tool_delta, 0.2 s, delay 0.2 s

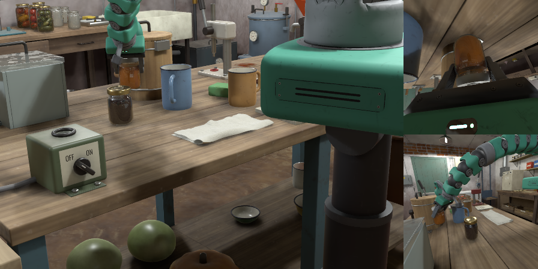R -233 317 1637, -3 79 62, -100 0 -5, 66. Camera 432, -1 31 95, 100 3 0

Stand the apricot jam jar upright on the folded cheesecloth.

R501480423500499502484
